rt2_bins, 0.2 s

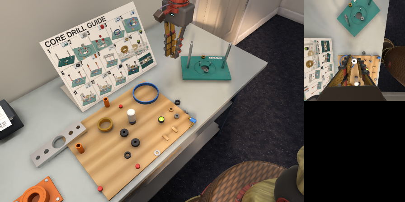R 565 -181 217, 0 2 -100, -100 -5 0, 18. Camera 170 294 700, 46 -42 -78, -69 -72 -1

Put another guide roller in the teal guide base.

0 128 91 132 128 130 132 235
